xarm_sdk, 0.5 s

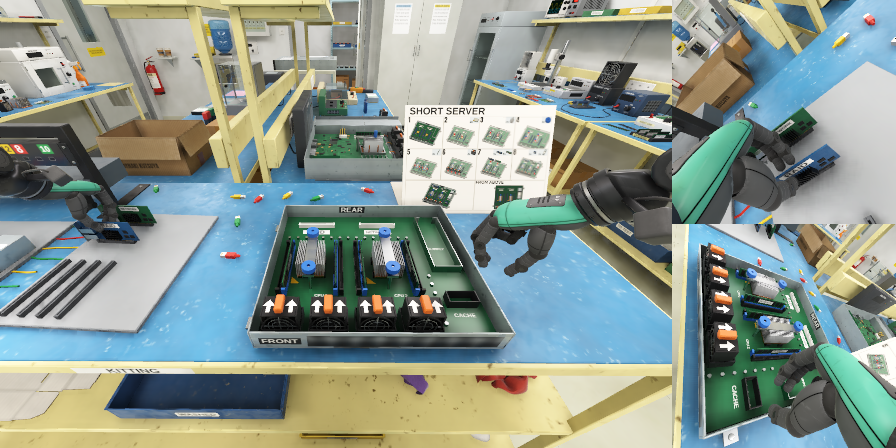R 445 -265 130, -1 0 -100, 64 77 -1, 22, tips 15 28 125, 24 66 125, 6 66 126, -10 40 66, -21 39 59. L 628 552 71, -1 2 -100, -100 5 1, 14, tips 15 -32 124, 23 -61 125, 6 -61 125, -10 -40 66, -21 -39 59. Base. Camera 158 0 434, 79 0 -61, 0 -100 0
right.set_servo_cartesian([445.2, -264.6, 130.1, -179.7, -0.7, 140.1])
right.set_gripper_position(198)
right.move_thumb(14.9, 28.4, 124.6)
right.move_index(23.6, 65.7, 125.2)
right.move_middle(6.4, 65.8, 125.5)
right.move_ring(-9.8, 40.5, 65.9)
right.move_little(-21.0, 39.1, 59.3)
left.set_servo_cartesian([627.9, 552.0, 71.3, 179.5, 1.0, -92.8])
left.set_gripper_position(123)
left.move_thumb(15.1, -32.3, 124.1)
left.move_index(23.4, -61.1, 125.4)
left.move_middle(6.2, -61.2, 125.1)
left.move_ring(-9.8, -40.2, 66.0)
left.move_little(-21.3, -39.1, 59.5)
base.move(0.0, 0.0, 0.0)

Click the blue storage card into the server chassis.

right.set_servo_cartesian([445.3, -264.7, 130.0, -179.6, -0.7, 140.1])
right.set_gripper_position(200)
right.move_thumb(14.8, 28.5, 124.6)
right.move_middle(6.7, 65.9, 125.5)
right.move_ring(-9.9, 40.6, 65.2)
right.move_little(-21.5, 39.5, 59.3)
left.set_servo_cartesian([628.2, 551.8, 70.8, 179.5, 1.0, -92.8])
left.set_gripper_position(0)
left.move_thumb(15.2, -39.3, 124.1)
left.move_index(23.5, -51.0, 125.6)
left.move_middle(6.2, -52.3, 125.2)
left.move_ring(-9.8, -40.4, 66.4)
left.move_little(-21.4, -39.4, 59.3)
base.move(0.0, 0.1, 0.0)
